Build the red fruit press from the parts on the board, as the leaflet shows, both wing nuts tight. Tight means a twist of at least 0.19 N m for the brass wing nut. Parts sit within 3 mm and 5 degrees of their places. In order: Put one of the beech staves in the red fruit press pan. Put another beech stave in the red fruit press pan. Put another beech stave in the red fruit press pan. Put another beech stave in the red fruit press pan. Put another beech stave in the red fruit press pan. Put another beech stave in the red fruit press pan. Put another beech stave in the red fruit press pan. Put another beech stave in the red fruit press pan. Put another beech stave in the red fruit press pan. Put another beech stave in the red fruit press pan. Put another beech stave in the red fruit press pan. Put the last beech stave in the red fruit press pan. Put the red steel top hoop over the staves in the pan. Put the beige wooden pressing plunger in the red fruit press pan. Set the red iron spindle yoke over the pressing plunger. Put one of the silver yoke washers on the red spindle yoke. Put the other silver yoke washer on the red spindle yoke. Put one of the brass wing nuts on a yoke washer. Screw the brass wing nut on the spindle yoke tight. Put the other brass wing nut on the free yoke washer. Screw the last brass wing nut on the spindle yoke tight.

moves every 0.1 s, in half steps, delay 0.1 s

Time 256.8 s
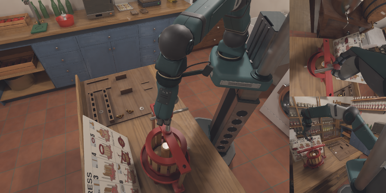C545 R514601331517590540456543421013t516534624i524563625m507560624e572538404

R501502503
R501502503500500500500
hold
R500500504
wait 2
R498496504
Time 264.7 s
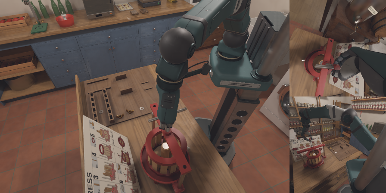C545 R512602330500589545478544413013t516532624i523561624m506558624e571541401

R501502503
hold
R498502504
R498502504
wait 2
R498498504
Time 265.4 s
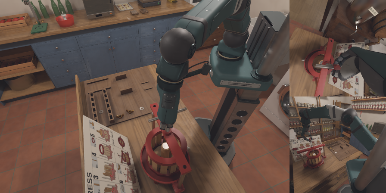C545 R512602330499589545479544413013t515532624i523561624m506558623e571541401

R498496504
R498494504502496501500
R499494502502494501500
R499496502502494501500
R498498504
R498500504
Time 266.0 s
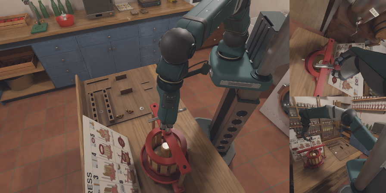C545 R512602330498589545481544412013t515532624i523561624m506558623e571541401

R500502504
R500504504
hold
hold
R498502504501506498500t498520493i498486495
R500502504499512497500
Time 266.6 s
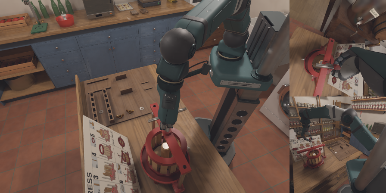C545 R512602330498589545481544412013t515532624i523561624m506558623e571541401

R502502505499514497500
R503500504499514497500
R503500504499514497500m501496499
R501500503499514497500
R503498504499514497500
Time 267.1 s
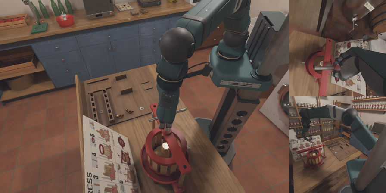C545 R513602330506590543470543415013t513532624i523561623m506558623e571540402

R503498504499516497500
R503498504499516497500
R503498504499514497500t503520493m499495497
R504496502
R502496501501502498500
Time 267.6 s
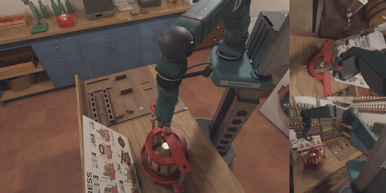C545 R513602330513591540459542419013t512532624i523561624m507560624e572539403

R502494501
R500492500
R501490498
Rt505519493m500493497
R502490501
R502488501
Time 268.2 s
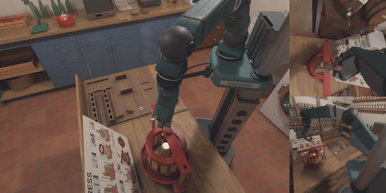C545 R514602330514590540459542419013t512533623i523561624m507560624e572539403

hold
R500488500
R499488502t505518493
R501486503
hold
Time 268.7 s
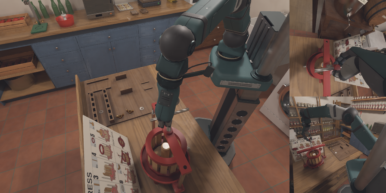C545 R514601330514590541459543419013t513533623i523562624m507560624e572539402

R501486503
hold
R499488502t505517494i497484494m499492496
R502488501
R502488501
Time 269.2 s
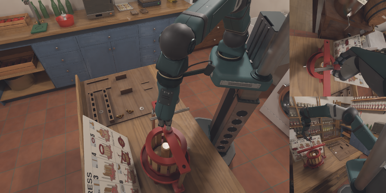C545 R514600330514590541459543419013t513534623i523562624m507560624e572539403

hold
R501490503
hold
hold
hold
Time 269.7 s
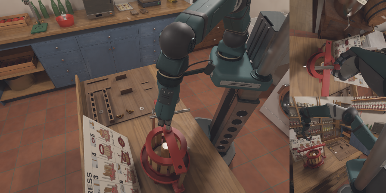C545 R514600330514590541459543419013t514533623i522562624m507560624e572539403

hold
hold
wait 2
R501490503
R501488503
R501486503
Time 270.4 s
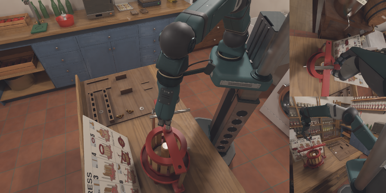C545 R514599330514590541459543419013t515533623i522562625m507560624e572539403

R502486501
R502488501
R502490501500498500500
R502490501502496501500
R502490501502494501500
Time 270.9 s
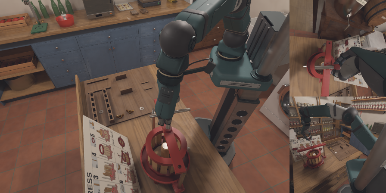C545 R514599330514590541460543419013t515533623i522563625m506560624e572539402

R502490501499494502500
R503490499498492504500
R503490499499492502500
R503492499501492503500
R503492499501490503500
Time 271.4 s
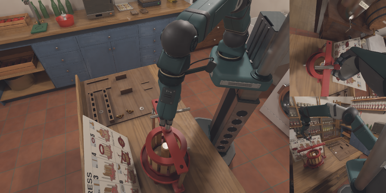C545 R514598329509590542465542416013t515533623i522563625m506560624e572539402

R504490502501490503500
R504490502498492504500
R502490501498492504500
R502490501501494503500
R503490499501494503500
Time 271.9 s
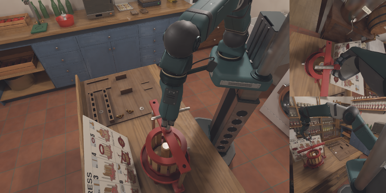C545 R514599329503591542471541414013t515533623i522563625m506560624e573538403

hold
hold
hold
hold
hold
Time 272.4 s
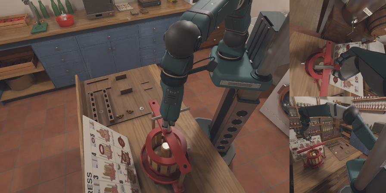C545 R514599329502591542473541413013t515533623i522563625m506560624e573538403

hold
hold
hold
hold
R501490503500498500500
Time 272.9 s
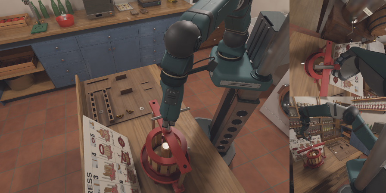C545 R514599329502591542473541413013t515533623i522563625m506560624e573538403

R501492503
R504492502
R504492502500498500500
hold
R503492504499498502500
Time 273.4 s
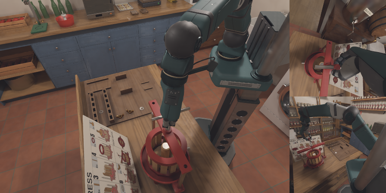C545 R514599329501591542474541413013t515533623i522563625m506560624e573538403

Rt502517494m499491495
R502492501500498500500
R502492501
hold
hold
